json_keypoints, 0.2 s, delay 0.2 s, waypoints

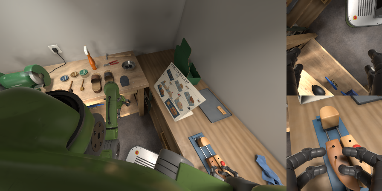R 224 -390 889, 67 24 -70, 36 -93 2, 27, tips 18 -21 130, 18 21 131, -18 19 127, -18 -22 131. L 350 301 919, 5 -6 -100, -99 9 -5, 126, tips 18 74 147, 18 -74 147, -18 -74 147, -18 74 147. Base. Camera 98 30 1591, 52 21 -83, 37 -93 0
{"right": {"points": [142.9, -418.9, 972.6, 215.1, -367.8, 888.2, 232.1, -411.6, 889.3], "thumb": [18.4, -21.5, 130.4], "index": [18.4, 21.5, 130.7], "middle": [-18.4, 19.3, 127.0], "ring": [-18.4, -21.7, 130.6]}, "left": {"points": [344.6, 308.5, 1038.5, 277.6, 307.3, 915.0, 423.0, 294.8, 922.7], "thumb": [18.4, 74.0, 146.6], "index": [18.4, -74.1, 146.5], "middle": [-18.4, -74.1, 146.5], "ring": [-18.4, 74.1, 146.5]}, "base": [0.0, 0.0, 0.000]}

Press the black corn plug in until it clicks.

{"right": {"points": [142.0, -417.4, 959.5, 214.5, -365.3, 876.1, 230.8, -408.4, 876.0], "thumb": [18.4, -21.5, 131.9], "index": [18.4, 21.3, 131.0], "middle": [-18.4, 24.7, 134.1], "ring": [-18.4, -21.5, 130.6]}, "left": {"points": [344.5, 307.0, 1039.2, 277.5, 306.0, 915.7, 422.9, 293.5, 923.4]}, "base": [-0.8, 0.1, 0.000]}
